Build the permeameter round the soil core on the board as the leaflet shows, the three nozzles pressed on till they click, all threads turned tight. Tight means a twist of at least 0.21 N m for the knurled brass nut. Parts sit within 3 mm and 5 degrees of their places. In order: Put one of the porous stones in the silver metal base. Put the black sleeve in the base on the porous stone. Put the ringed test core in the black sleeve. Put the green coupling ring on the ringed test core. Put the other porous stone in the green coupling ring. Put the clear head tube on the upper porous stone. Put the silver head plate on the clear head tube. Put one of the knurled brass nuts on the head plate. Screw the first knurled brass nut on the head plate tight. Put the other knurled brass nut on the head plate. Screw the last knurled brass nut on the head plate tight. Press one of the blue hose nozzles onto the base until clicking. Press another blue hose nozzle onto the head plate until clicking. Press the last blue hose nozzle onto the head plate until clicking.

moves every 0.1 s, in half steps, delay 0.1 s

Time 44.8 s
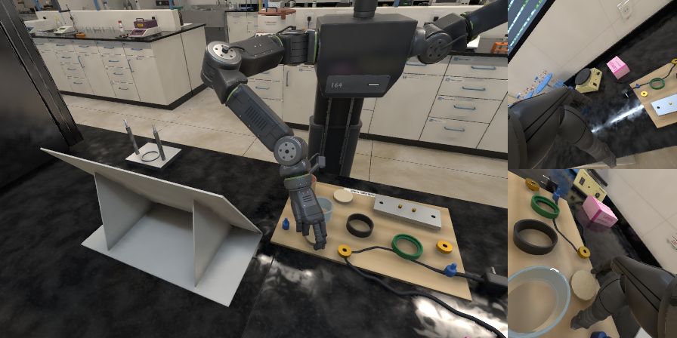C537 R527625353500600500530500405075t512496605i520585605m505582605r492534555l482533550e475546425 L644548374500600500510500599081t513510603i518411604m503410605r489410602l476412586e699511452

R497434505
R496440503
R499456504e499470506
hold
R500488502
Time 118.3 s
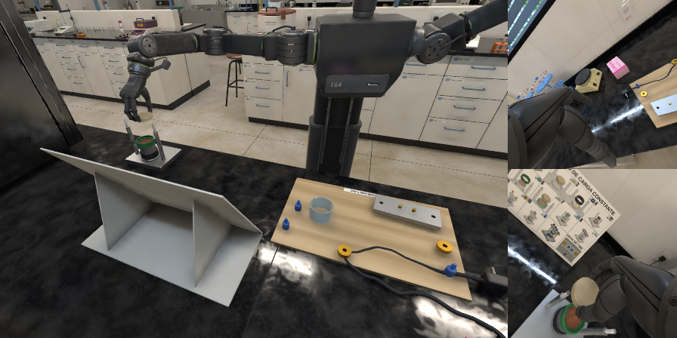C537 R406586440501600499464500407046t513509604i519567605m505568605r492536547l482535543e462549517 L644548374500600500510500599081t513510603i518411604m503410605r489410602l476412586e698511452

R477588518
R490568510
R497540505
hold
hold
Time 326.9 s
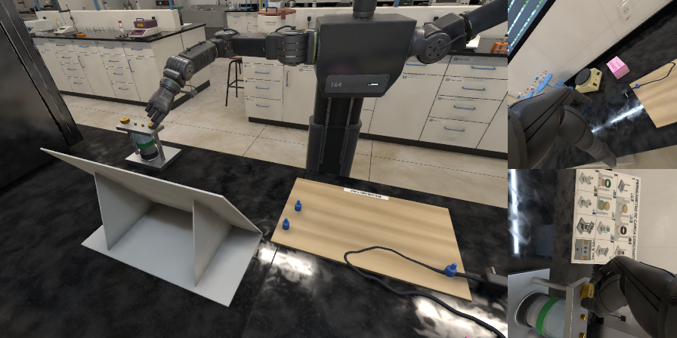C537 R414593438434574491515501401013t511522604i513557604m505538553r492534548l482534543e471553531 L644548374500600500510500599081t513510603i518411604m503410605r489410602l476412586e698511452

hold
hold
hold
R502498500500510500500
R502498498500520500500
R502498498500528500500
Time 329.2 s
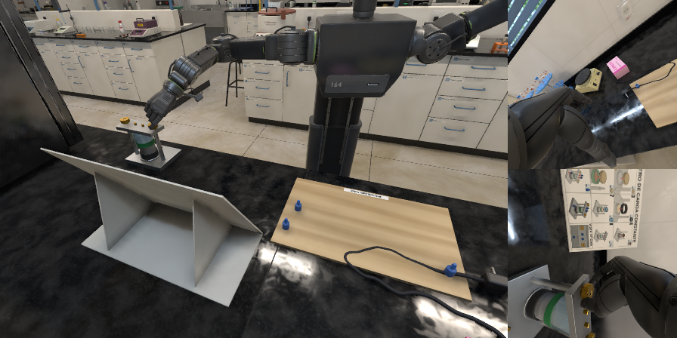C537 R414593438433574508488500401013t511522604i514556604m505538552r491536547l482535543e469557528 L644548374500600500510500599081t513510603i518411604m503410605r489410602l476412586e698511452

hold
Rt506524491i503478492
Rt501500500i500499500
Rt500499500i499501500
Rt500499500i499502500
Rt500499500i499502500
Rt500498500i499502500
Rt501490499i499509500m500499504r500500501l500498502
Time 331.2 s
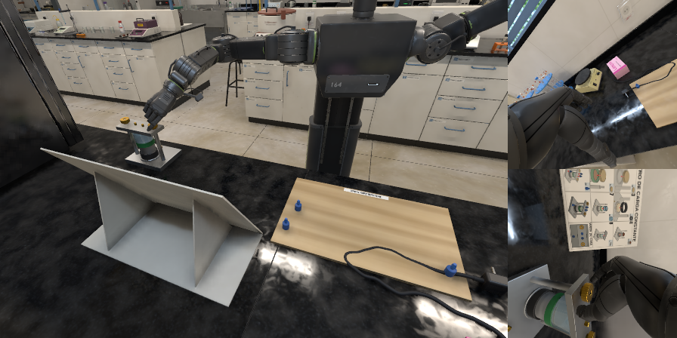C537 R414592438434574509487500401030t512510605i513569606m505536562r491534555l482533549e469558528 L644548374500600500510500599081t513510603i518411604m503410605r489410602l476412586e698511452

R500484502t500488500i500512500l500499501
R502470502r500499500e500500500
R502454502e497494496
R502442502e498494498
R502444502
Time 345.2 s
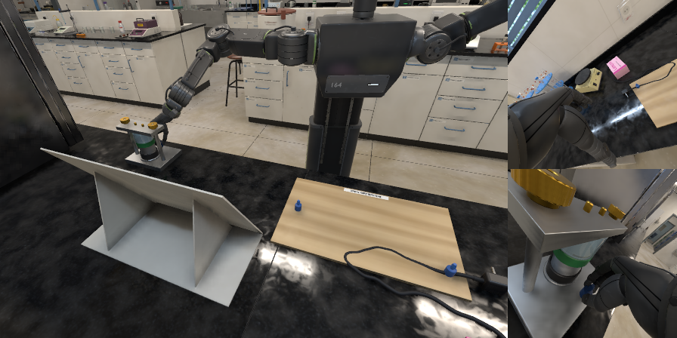C537 R406621459493599485400495508009t513528604i521551606m505550605r491536547l481535543e466550525 L644548374500600500510500599081t513510603i518411604m503410605r489410602l476412586e698511452

R500514500
R502518500
R502520500
R500522500
R500520500
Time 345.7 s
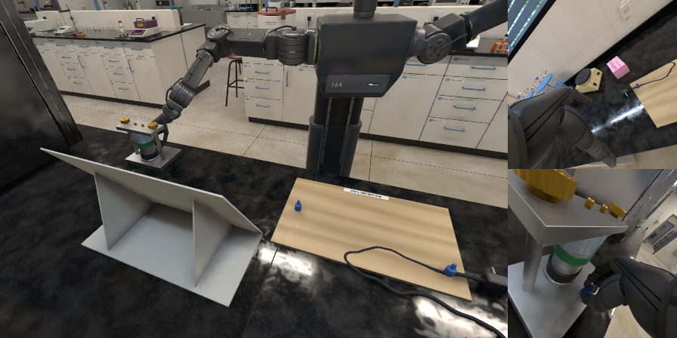C537 R406622459493599485400494508009t513529604i521551606m505550605r491536547l481535543e466550525 L644548374500600500510500599081t513510603i518411604m503410605r489410602l476412586e698511452

hold
hold
R500512500
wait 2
R500506500
R500500500
R500498500
hold
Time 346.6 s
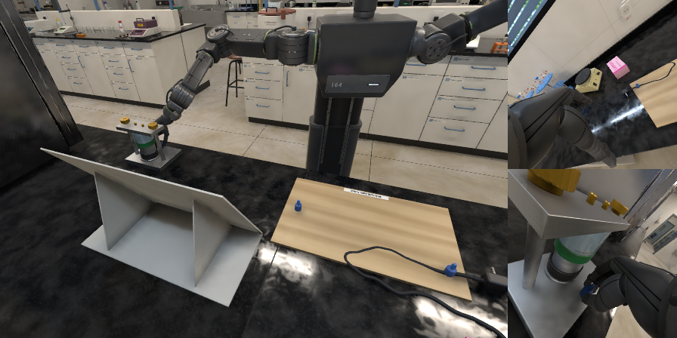C537 R406623459493599485400494508009t513529604i521551606m505550605r491536547l481535543e466550524 L644548374500600500510500599081t513510603i518411604m503410605r489410602l476412586e698511452

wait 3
R500498500t502512496i498492497m500494497
R500494500t500501500i500499500m500499500
Rt500499500i500501500m500501500
R502492500t500499500i500502500m500502500
R502478500t500499500i500502500m500503500
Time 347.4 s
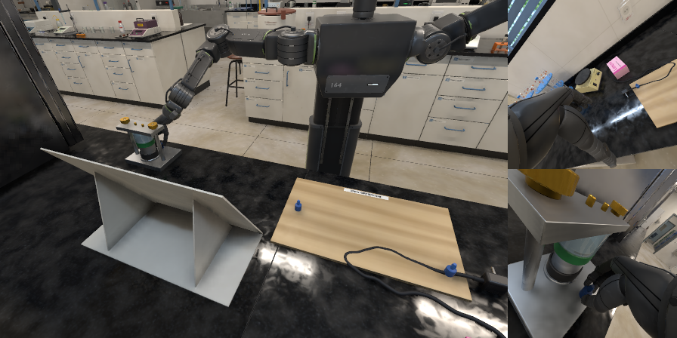C537 R406622459494599485400495507012t512526605i521552606m505550605r491536547l481535543e466550525 L644548374500600500510500599081t513510603i518411604m503410605r489410602l476412586e698511452

R502454500t500498500i500503500m500503500
R504416499t501492500i500507500m500508500r500498502l500498502
R506380497500498500500t501488500i499512500m500513500r500499502l500499502e521476527
R511354492500496500500r500498505l501498504
R518342485500492500500l501500503
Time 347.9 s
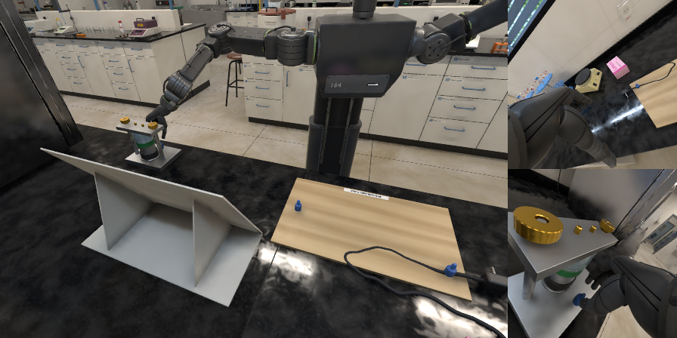C537 R406612458494599485400495507028t513519605i521560606m505559605r491535549l481534544e468547527 L644548374500600500510500599081t513510603i518411604m503410605r489410602l476412586e698511452

R528348473500488500500
R538364463500484498500r500500502l500500501e504458497
R552404447500478498500l500500501e499462492
R563444430500472498500r500500502l500500501e493456481
R582484409497464496500l500500501e485466472
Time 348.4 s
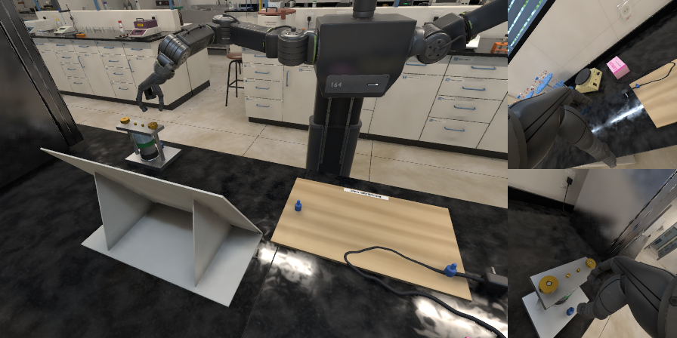C537 R412584453495599484400495499040t513513605i520566606m505566605r491534553l482534548e470540529 L644548374500600500510500599081t513510603i518411604m503410605r489410602l476412586e698511452

R598510394497458496500r500500502l500500501
R608526382497452496500
R613532377497448496500
R615532377499446496500
R617532379499444494500
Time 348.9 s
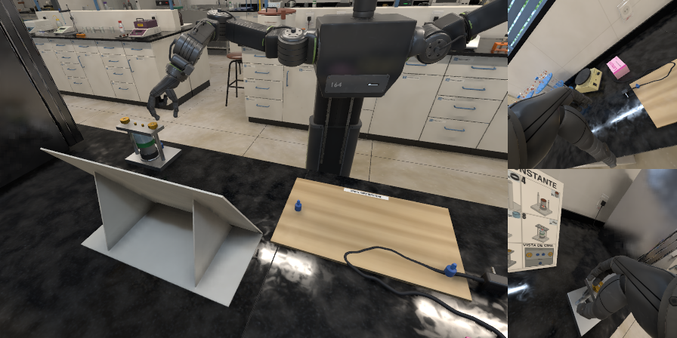C537 R430584432501599483404497472040t513513605i520566606m505566605r491534556l482534549e465537521 L644548374500600500510500599081t513510603i518411604m503410605r489410602l476412586e698511452

R622532382499444494500
R625534387497444494500
R632534394497442494500
R638532403497442496500
R645532412497442496500
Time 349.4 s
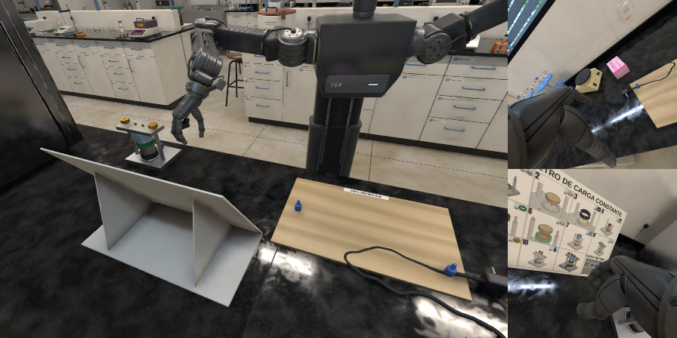C537 R454591408511598485422499438040t513513605i520566606m505566605r491534556l482534549e457541505 L644548374500600500510500599081t513510603i518411604m503410605r489410602l476412586e698511452

R651532422497444494500
R654532427497446494500
R657532431497448494500
R657532433497452496500
R657532433497458496500e508552369
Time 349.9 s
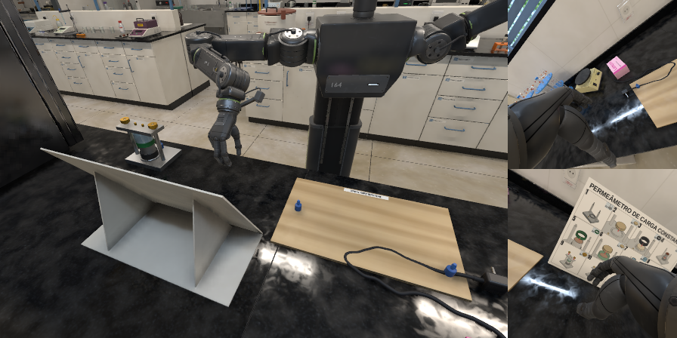C537 R484598392518598490450500413040t513513605i520566606m505566605r491534556l482534549e452549484 L644548374500600500510500599081t513510603i518411604m503410605r489410602l476412586e698511452

R653534433497464496500
R647540436498470498500
R625552448498478498500
R597564461500484498500
R561564477
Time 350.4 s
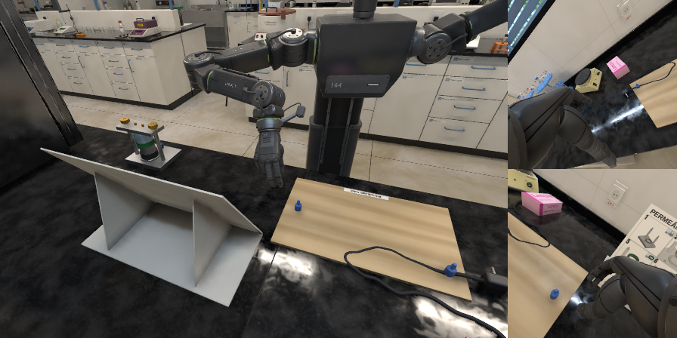C537 R513605379521598494473500404040t513513605i520566606m505566605r491534556l482534549e456560458 L644548374500600500510500599081t513510603i518411604m503410605r489410602l476412586e698511452

R533554488
R512536498
hold
R500506502498500500500
hold
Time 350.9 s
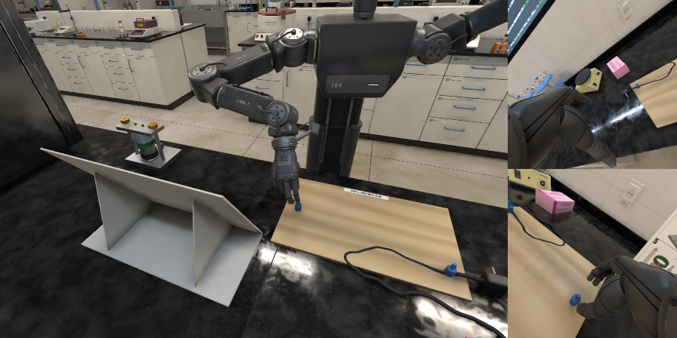C537 R521615375522597495477501403040t513513605i520566606m505566605r491534556l482534549e460566451 L644548374500600500510500599081t513510603i518411604m503410605r489410602l476412586e699511452

hold
hold
R502510502t500505500i500493500m500495500l501499501
R507524503
R511542502t500505500i500493500m500495500
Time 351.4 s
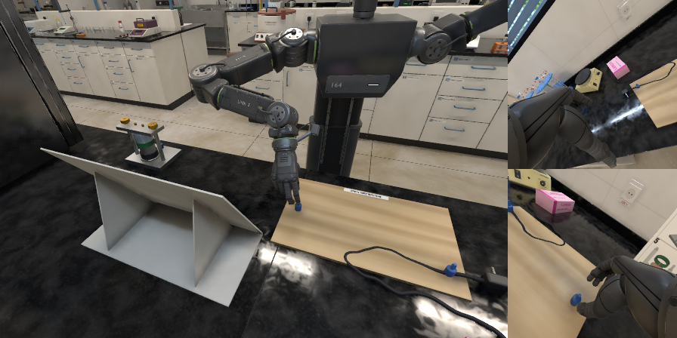C537 R521616375522597495477500403035t513515605i520563606m505563605r491534556l482533550e460566451 L644548374500600500510500599081t513510603i518411604m503410605r489410602l476412586e698511452

R513552502t499505500i500492500m500495500
R510550500t499505500i500492500m500495500
R508538501t500505500i499492500m500495500
R504522501t500505500i499492499m500495500
Rt500505500i500492499m500495500
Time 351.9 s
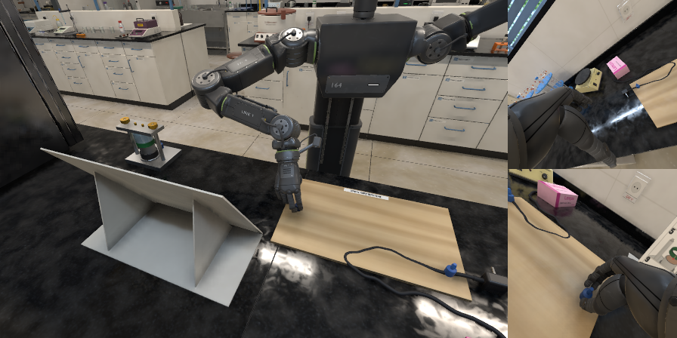C537 R523625375522597495477500403018t513522605i520551606m505556605r491534556l482533550e462570450 L644548374500600500510500599081t513510603i518411604m503410605r489410602l476412586e698511452

Rt500506500i500493500m500494500
Rt500501500i500499500m500494500
Rt500503499i499498499m500499500
Rt501509497i498493497m500497498r500500499
Rt502516495i499493497m500496497r500500497l500500498
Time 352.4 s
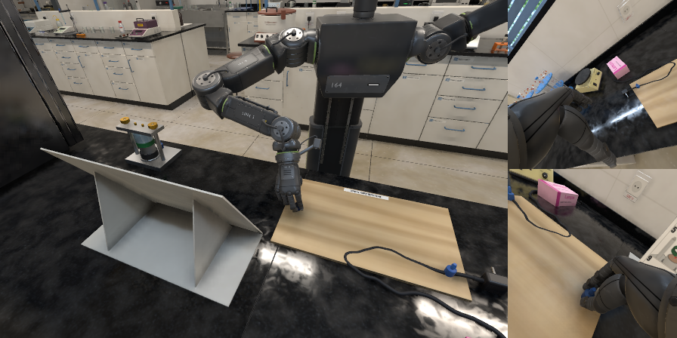C537 R524626375522597495477500403012t512523605i520545606m505550606r491534556l482533550e462571450 L644548374500600500510500599081t513510603i518411604m503410605r489410602l476412586e699511452

R500500502t502518494i499494497m499495497
Rt502515496i499497498m499496498l501500498
Ri499497498r500500498l501501498
Ri499497498r500500498
Ri499497498r500500498l500500498
hold
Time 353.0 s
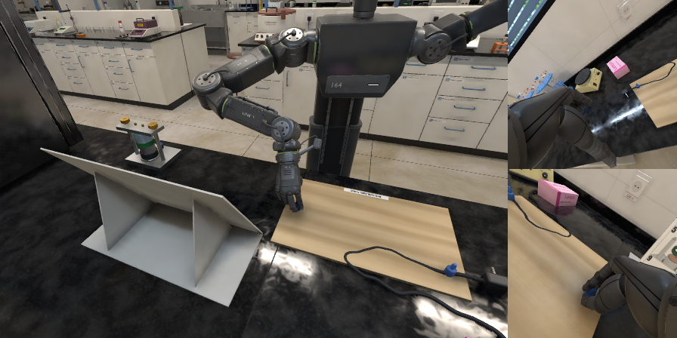C537 R524626375522597495477500403009t512525605i520543606m505550605r491534551l482533546e462571450 L644548374500600500510500599081t513510603i518411604m503410605r489410602l476412586e698511452

Ri499497498r500500498l500500498
hold
hold
R498500502i499497498r500501498l500501498
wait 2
R498498502t501507498i500498499m500498499
R498496502t500499500i500501500m500499500r500499501l500499501
Rm500501500
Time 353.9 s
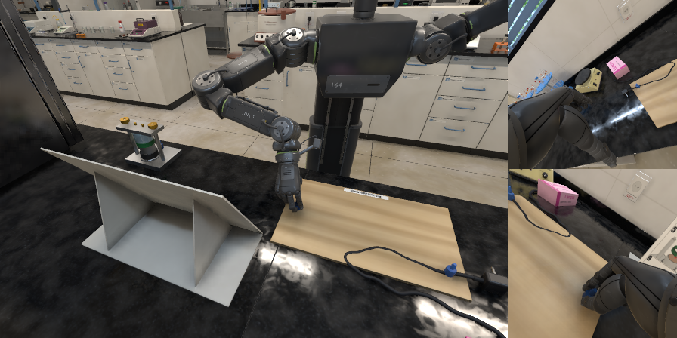C537 R523626375522597495477500403010t512524605i520543606m505550605r492534548l482534543e462571450 L644548374500600500510500599081t513510603i518411604m503410605r489410602l476412586e698511452

Rt500499500i500502501m500502500
Rt501499500i500504501m500503500
R500496502t501498500i500505501m500503500
R498486502t501494500i500513501m500509501r500500503l501500501
R494474503t500489499i500521499m500514500
